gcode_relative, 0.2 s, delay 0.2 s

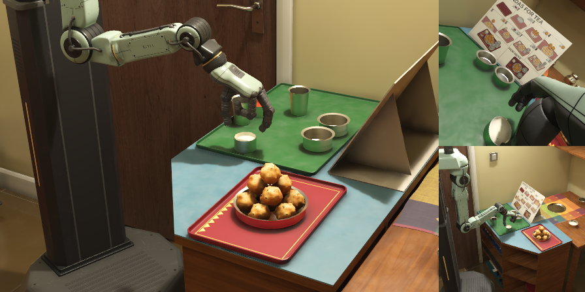R 455 226 84, 0 0 -100, 85 53 0, 78, tips 20 8 149, 31 105 150, 8 105 150, -14 48 80. Camera 1797 -844 861, -72 53 -44, 60 80 -3

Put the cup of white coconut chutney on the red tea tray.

G91 G1 X-0.2 Y0.1 Z-22.0 A0.0 B0.0 C0.0 S69.3
M100 (thumb) 0.0 1.5 0.0
M100 (index) 0.0 -1.9 0.0
M100 (middle) 0.0 -2.0 0.0
